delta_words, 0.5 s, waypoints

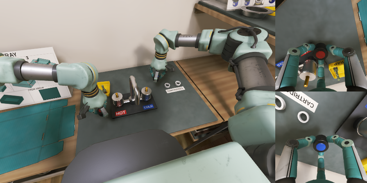R 119 475 500, -1 100 0, -97 -1 -25, 33, tips 0 -25 146, 21 12 146, -22 12 146. L -177 472 259, 0 100 0, -97 0 -25, 34, tips 0 24 146, 23 -14 147, -22 -13 146. Base. Head -14 51. Camera 1446, 0 78 63, 100 0 0

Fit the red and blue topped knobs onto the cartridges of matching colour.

R left 54 up 74 near 94 tipaway 0 close 15t500515493i480488489m520489489 L right 57 up 79 away 63 tipaway 0 close 15t500489495i484509493m514508494 B500500500 E501500
